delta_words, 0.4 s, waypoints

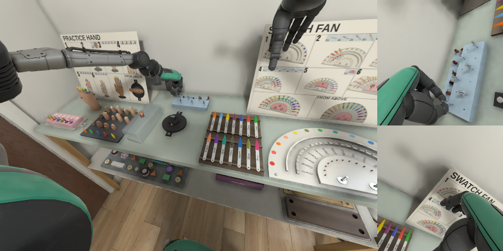R 201 147 371, 0 100 0, 41 0 91, 96, tips 15 -12 123, 21 106 124, 4 106 125, -13 107 122, -28 104 102. L -90 350 559, -1 98 20, -88 8 -48, 0, tips 15 -38 124, 17 -55 125, 6 -44 69, -10 -41 62, -21 -40 56. Camera 404, -7 71 70, 100 10 0

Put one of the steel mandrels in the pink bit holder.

R right 0 tipaway 0 L up 7 tipaway 0 open 1t501496499i501504499m500500500r500500500l500500500
